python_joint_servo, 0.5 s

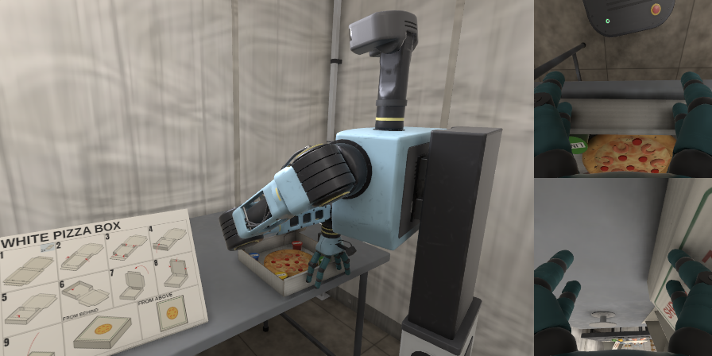R joints 69 42 -83 77 95 -62 -135, 562 -158 85, 10 42 -90, -96 27 2, 94, tips 19 -57 131, 19 53 132, -19 57 131, -19 -57 131. L joints 54 7 -98 113 52 -93 6, 221 -58 37, 0 0 -100, 21 98 0, 112, tips 19 66 132, 19 -66 131, -19 -66 131, -19 65 131. Torso joints 735. Base. Camera -233 710 548, 67 -71 -23, -73 -68 1
right.servo_j([1.199, 0.732, -1.440, 1.342, 1.654, -1.076, -2.357])
right.gripper.move(0.094)
right.move_thumb(0.019, -0.057, 0.131)
right.move_index(0.019, 0.053, 0.132)
right.move_middle(-0.019, 0.057, 0.131)
right.move_ring(-0.019, -0.057, 0.131)
left.servo_j([0.943, 0.116, -1.719, 1.973, 0.909, -1.625, 0.103])
left.gripper.move(0.112)
left.move_thumb(0.019, 0.066, 0.132)
left.move_index(0.019, -0.066, 0.131)
left.move_middle(-0.019, -0.066, 0.131)
left.move_ring(-0.019, 0.065, 0.131)
torso.move(0.735)
base.move(0.000, 0.000, 0.000)

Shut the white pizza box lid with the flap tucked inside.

right.servo_j([1.243, 0.879, -1.473, 1.669, 1.629, -1.085, -2.230])
right.gripper.move(0.110)
right.move_index(0.019, 0.069, 0.127)
left.servo_j([0.943, 0.116, -1.717, 1.969, 0.910, -1.624, 0.101])
left.move_thumb(0.019, 0.065, 0.132)
left.move_middle(-0.019, -0.066, 0.130)
left.move_ring(-0.019, 0.066, 0.131)
